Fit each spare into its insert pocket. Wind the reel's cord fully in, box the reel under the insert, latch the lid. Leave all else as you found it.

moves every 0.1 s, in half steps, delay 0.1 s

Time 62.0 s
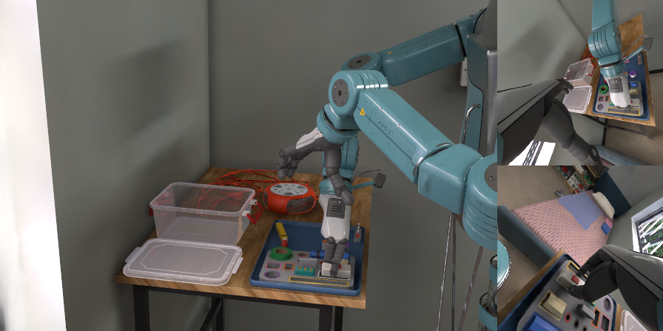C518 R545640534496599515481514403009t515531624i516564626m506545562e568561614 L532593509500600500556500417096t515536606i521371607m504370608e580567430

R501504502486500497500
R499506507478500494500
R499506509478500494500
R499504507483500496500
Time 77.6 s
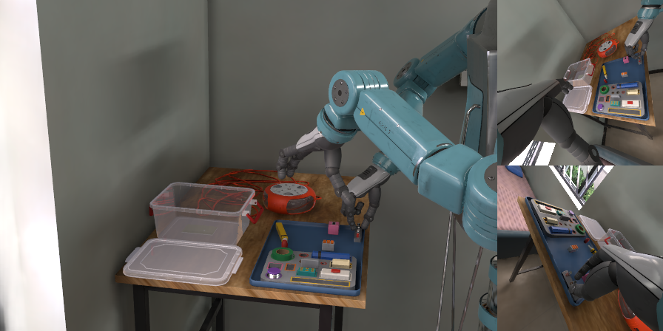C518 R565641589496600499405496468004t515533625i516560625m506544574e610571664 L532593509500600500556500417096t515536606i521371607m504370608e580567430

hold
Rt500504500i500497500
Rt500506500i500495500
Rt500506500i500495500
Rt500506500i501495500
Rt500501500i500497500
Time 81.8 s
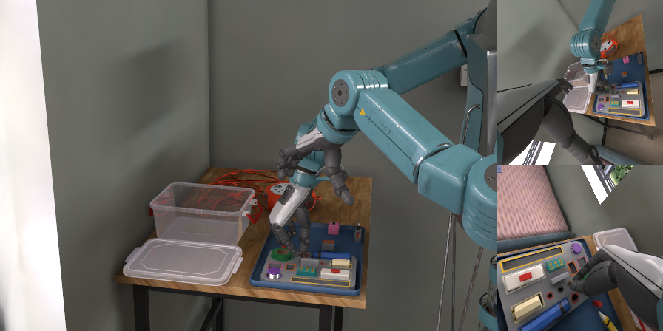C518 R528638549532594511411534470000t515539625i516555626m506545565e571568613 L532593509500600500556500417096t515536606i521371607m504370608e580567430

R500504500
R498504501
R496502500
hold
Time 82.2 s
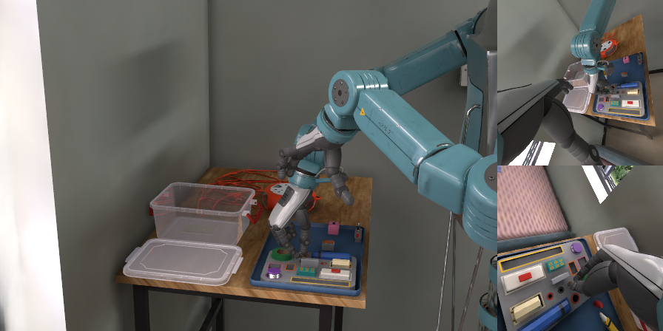C518 R528639549532594511411534470000t515539625i516555626m506545565e571569612 L532593509500600500556500417096t515536606i521371607m504370608e580567430

R497502499499500503500
R500502500497500510500
R503500503494500518500
R508500503491500525500
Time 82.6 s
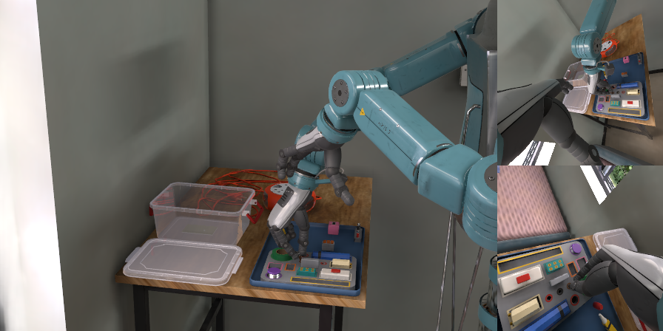C518 R528639549529595510410531470000t515539625i516555626m506545565e572569613 L532594509500600500556500417096t515536606i521371607m504370608e580567430

R513502505490500532500
R515502505488500535500
R515502505488500533500
R512506502490500523500
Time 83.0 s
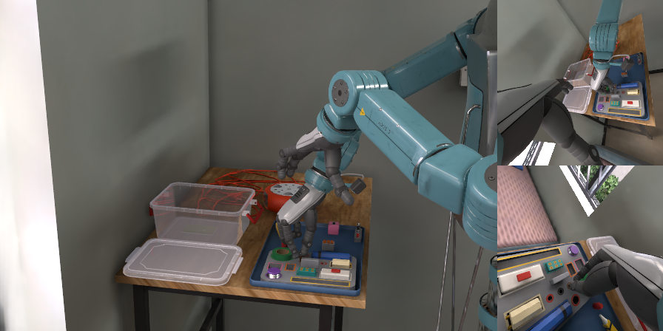C518 R529639549508600503405508469000t515539625i516555626m506545565e576573622 L532593509500600500556500417096t515536606i521371607m504370608e580567430

R507508501495500513500
hold
hold
hold
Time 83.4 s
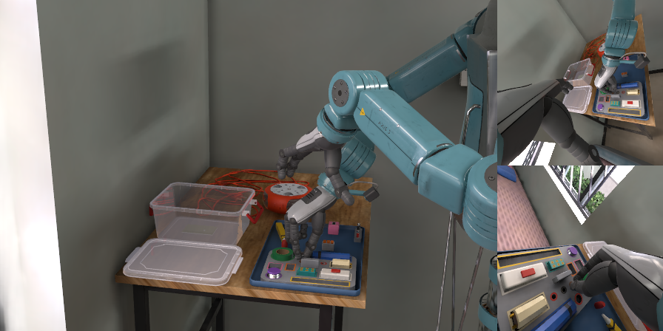C518 R530640549496600499405496469000t515539625i516555626m506545565e580577626 L532594509500600500556500417096t515536606i521371607m504370608e580567430

Rt501504499i501496499
Rt500499500i500499500
Ri500501500
Rt500498500i500502500
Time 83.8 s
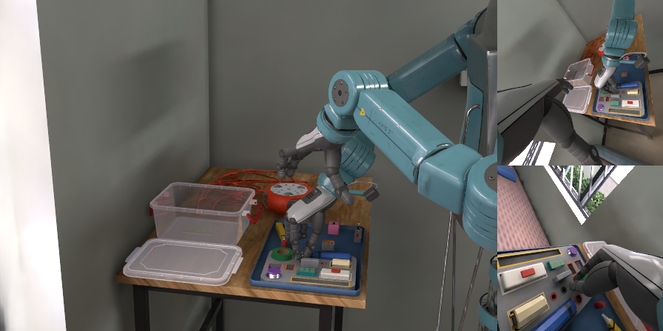C518 R530640549496600499405496469000t515538625i516556626m506545565e580577626 L532593509500600500556500417096t515536606i521371607m504370608e580567430

Rt500498500
Rt500497500i499503500
Rt500496500i499505500m500499503
Ri499504499m500499505
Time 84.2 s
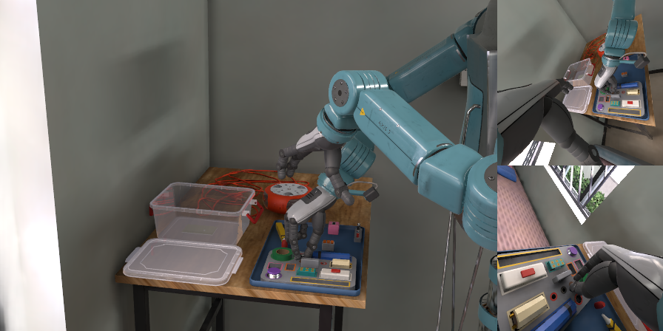C518 R530640549496600499405496469001t515535625i516558626m506545565e580577626 L532593509500600500556500417096t515536606i521371607m504370608e580567430

Ri500502499m500501504
Rm500501504
Rm500500502
Rm500500502
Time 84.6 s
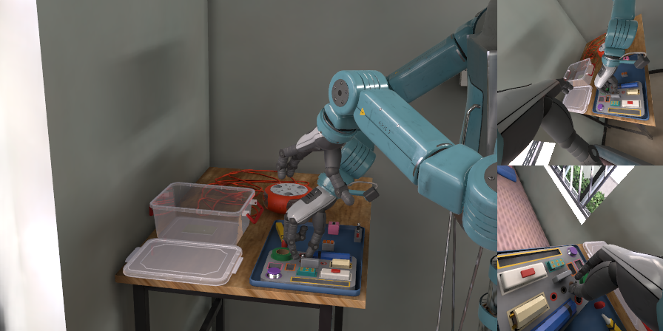C518 R530640549496600499405496468005t515533625i516561625m506545570e580577625 L532593509500600500556500417096t515536606i521371607m504370608e580567430

Rm500500502
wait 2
Rm500499501
R500490500
R500470500m500499501e490482506
R507460517500506500500t500495499i499505500
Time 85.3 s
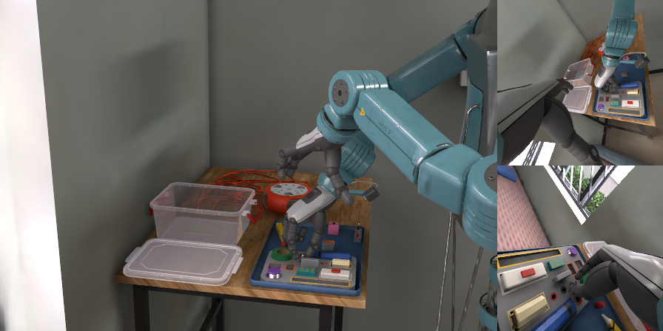C518 R530640549496600499405496468005t515533625i516561625m506544573e579576626 L532594509500600500556500417096t515536606i521371607m504370608e580567430

R521468545500516500500t500491499i499509500
R532480571500524500500t500492500
R541490589501528497500i500505500e534502566
R546498596501532497500e539500568
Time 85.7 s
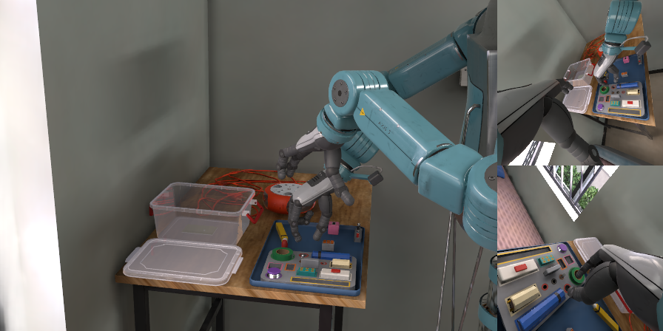C518 R534633558496600499403495478015t515526624i515568625m507544574e582575634 L532594509500600500556500417096t515536606i521371607m504370608e580567430

R545500598501534497500
R544502596501532497500
R542506591501530497500
R536510578502526499500e543496547
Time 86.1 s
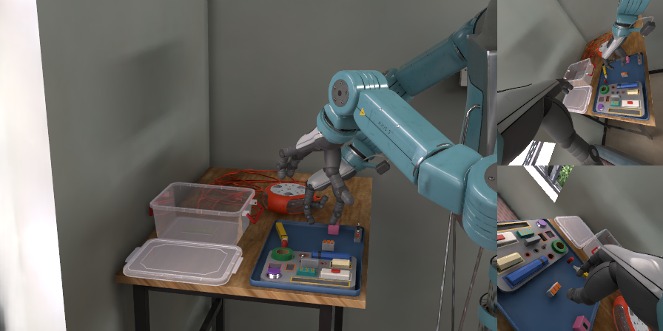C518 R544632578497600500400497501018t515524625i515570625m507544574e591575648 L532593509500600500556500417096t515536606i521371607m504370608e580567430

R530514561502522499500e534494536
R523514545499516498500
R515512531499510498500
R508506518502506499500
